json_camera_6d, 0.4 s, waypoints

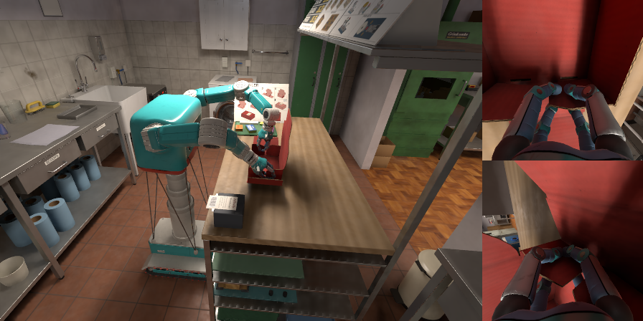R 154 76 1135, 73 59 34, -49 12 86, 2, tips 0 -7 122, 6 0 123, 0 8 123, -6 0 122. L 119 -68 1349, -19 83 52, -75 22 -63, 9, tips 0 12 124, 11 0 124, 0 -10 124, -10 0 122. Base. Camera 688, 3 -85 -52
{"right": {"position": [0.154, 0.076, 1.135], "rotation": [-0.466, 0.800, -0.377, -0.494, 0.118, 0.861], "gripper": 0.002, "thumb": [0.000, -0.007, 0.122], "index": [0.006, 0.000, 0.123], "middle": [0.000, 0.008, 0.123], "ring": [-0.006, 0.000, 0.122]}, "left": {"position": [0.119, -0.068, 1.349], "rotation": [0.638, 0.507, -0.580, -0.745, 0.217, -0.630], "gripper": 0.009, "thumb": [0.000, 0.012, 0.124], "index": [0.011, 0.000, 0.124], "middle": [0.000, -0.010, 0.124], "ring": [-0.010, 0.000, 0.122]}, "base": [0.000, 0.000, 0.000]}

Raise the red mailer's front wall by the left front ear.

{"right": {"position": [0.154, 0.085, 1.140], "rotation": [-0.456, 0.806, -0.377, -0.488, 0.128, 0.864], "gripper": 0.000, "thumb": [0.000, 0.015, 0.104], "index": [-0.028, 0.001, 0.092], "middle": [0.000, -0.026, 0.092], "ring": [0.026, 0.000, 0.093]}, "left": {"position": [0.135, -0.068, 1.350], "rotation": [0.656, 0.390, -0.647, -0.755, 0.339, -0.561], "gripper": 0.042, "thumb": [0.000, 0.028, 0.123], "index": [0.028, 0.000, 0.123], "middle": [0.000, -0.025, 0.123], "ring": [-0.025, 0.000, 0.123]}, "base": [0.000, 0.000, 0.000]}
